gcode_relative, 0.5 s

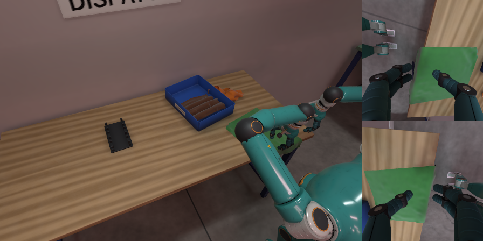R 383 -261 135, 18 0 -98, -98 -2 -18, 40, tips 0 -29 145, 12 29 146, -12 28 147. L 382 -57 138, 18 1 -98, 98 3 18, 41, tips 0 29 146, 12 -29 147, -12 -29 146. Base. Camera 80 703 977, 57 -38 -72, -55 -84 1

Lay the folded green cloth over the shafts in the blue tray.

T1 G91 G1 X42.4 Y6.1 Z-19.5 A-0.3 B3.2 C0.0 S39.8
T1 M100 (thumb) 0.0 -1.2 -0.3
T1 M100 (middle) 0.0 1.2 -0.3
T2 G91 G1 X42.7 Y-2.1 Z-20.0 A-0.4 B3.1 C0.0 S39.7
T2 M100 (thumb) 0.0 1.3 0.0
